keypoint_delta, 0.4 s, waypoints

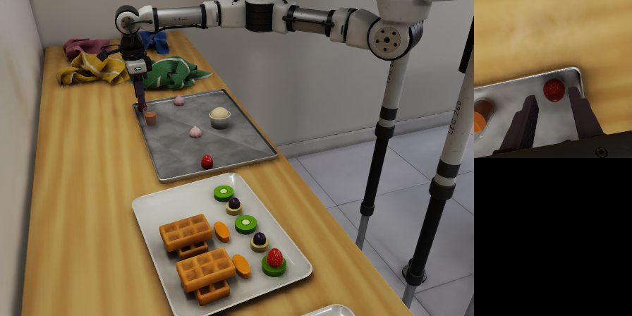R -296 533 1152, 0 100 1, -35 0 94, 36. Base. Camera 583, -1 55 84, 100 2 0

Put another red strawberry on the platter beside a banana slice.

R500530500 B500500500
